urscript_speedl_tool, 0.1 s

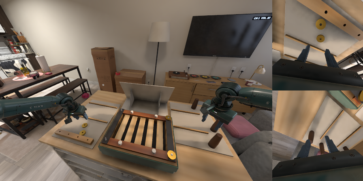R 385 391 315, 14 99 7, -50 1 86, 50. L -372 484 438, 0 96 29, -100 0 0, 52. Base. Camera 582, 0 52 86, 100 0 0

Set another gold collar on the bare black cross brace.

speedl(in_tool([0.000, 0.000, 0.000, 0.00, 0.00, 0.00]), a=5) # right
rq_move(139) # right
speedl(in_tool([0.031, 0.015, 0.114, 0.00, 0.01, -0.04]), a=5) # left
rq_move(135) # left
set_base([0.000, 0.000, 0.00])
